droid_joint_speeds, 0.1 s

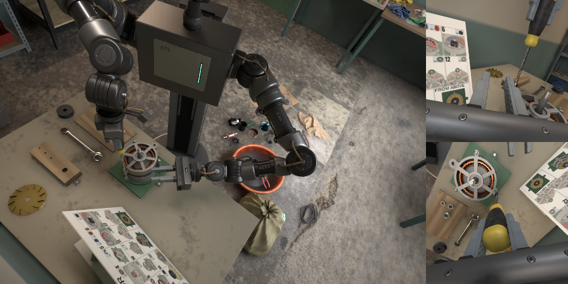R joints 140 3 -129 100 -47 43 -113, 496 -67 311, 1 0 -100, 87 49 1, 29. L joints 72 47 -110 120 26 -3 -117, 510 57 197, 43 -90 1, -90 -43 0, 24. Torso joints 725. Base. Camera 858 215 973, -58 -1 -81, -27 95 18

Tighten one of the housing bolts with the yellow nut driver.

[-0.01, 0.01, 0.02, 0.06, 0.01, -0.05, 0.04, 1.00, 0.00, 0.00, 0.00, 0.01, 0.00, 0.00, -0.01, 0.78, 0.000, 0.000, 0.000, 0.00]
